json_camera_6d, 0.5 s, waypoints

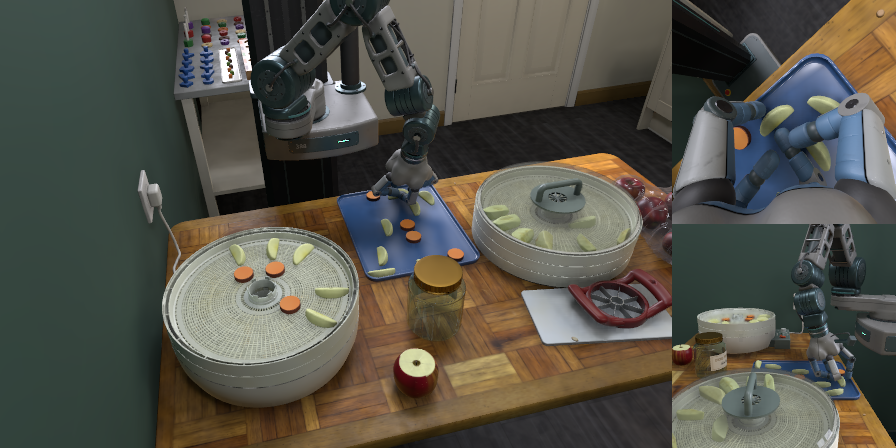R 167 -69 1327, -6 55 83, 29 81 -52, 23, tips 0 -45 158, 21 0 125, 0 -4 147, -21 0 125. Base. Camera 772, -5 -80 -60
{"arm": {"position": [0.167, -0.069, 1.327], "rotation": [0.956, -0.211, 0.204, 0.289, 0.805, -0.518], "gripper": 0.023, "thumb": [0.000, -0.045, 0.158], "index": [0.021, 0.000, 0.125], "middle": [0.000, -0.004, 0.147], "ring": [-0.021, 0.000, 0.125]}, "base": [0.000, 0.000, 0.000]}

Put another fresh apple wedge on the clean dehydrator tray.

{"arm": {"position": [0.168, -0.062, 1.332], "rotation": [0.956, -0.213, 0.203, 0.289, 0.804, -0.519], "gripper": 0.020, "thumb": [0.000, -0.042, 0.159], "index": [0.020, 0.000, 0.124], "middle": [0.000, -0.004, 0.147], "ring": [-0.020, 0.000, 0.124]}, "base": [0.000, 0.000, 0.000]}
